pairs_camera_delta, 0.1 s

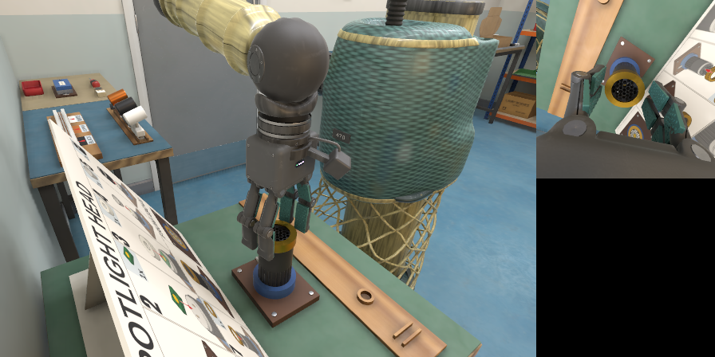R 13 73 467, -4 86 50, -66 35 -66, 68. Camera 420, 3 -86 -51

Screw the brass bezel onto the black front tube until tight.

position x=+0 y=+0 z=+0 rotation rx=+0.8 ry=-22.8 rz=-13.4
